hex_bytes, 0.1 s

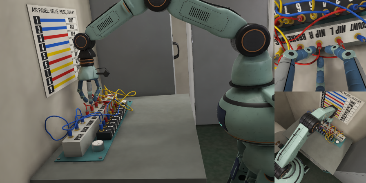R -240 298 1045, -5 100 -4, -74 -7 -66, 25, tips 0 -20 147, 18 10 147, -18 11 147. Base. Camera 1271, -3 26 96, 99 11 0

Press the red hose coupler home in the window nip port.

7FB801834800800800E348008397E67B37D47D98457D37E0800800800
